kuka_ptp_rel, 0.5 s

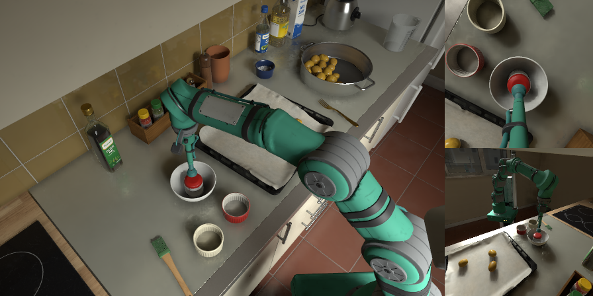R joints -50 26 18 60 -27 91 23, 469 486 1017, 0 0 -100, 0 100 0, 40. Torso joints 533. Camera -111 400 1845, 63 -1 -77, -3 -100 -1

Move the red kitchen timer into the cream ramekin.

PTP_REL {A1 0.07, A2 0.19, A3 2.21, A4 1.26, A5 1.80, A6 -4.64, A7 1.76}
GRIP(0.0)
